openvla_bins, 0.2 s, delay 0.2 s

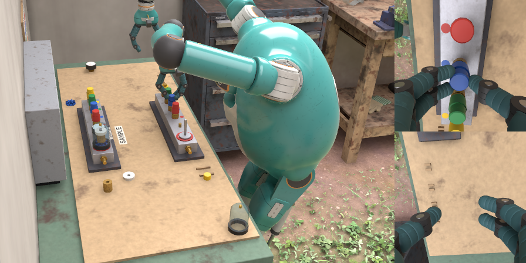R -193 -320 1997, -5 85 52, -96 10 -25, 43, tips 0 -31 145, 12 29 147, -12 29 147. L -89 -129 1847, -5 86 52, -96 11 -26, 15, tips 0 17 145, 12 -14 146, -12 -15 146. Base. Camera 973, 5 -85 -52

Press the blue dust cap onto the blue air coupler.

128 128 128 128 128 128 87 128 128 128 128 128 128 128 128 128 128 129 129 128 128 128 0 128 116 120 128 138 122 128 138 122 128 128 128
